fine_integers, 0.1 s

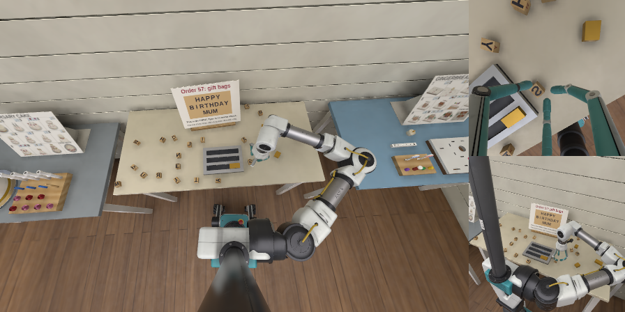R 423 -117 61, 6 4 -100, -88 -47 -7, 32, tips 0 -38 199, 13 7 200, -13 8 200. Base. Camera 117 -6 918, 36 1 -93, 1 -100 0
42294,-11701,6122,-26364,15867,-485,3224,0,-3781,19937,1300,725,19999,-1275,761,19989,0,0,0

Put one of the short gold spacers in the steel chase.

44847,-20101,5724,-28501,11670,-373,3256,0,-3786,19927,1299,711,19993,-1278,778,19979,-7,23,-2
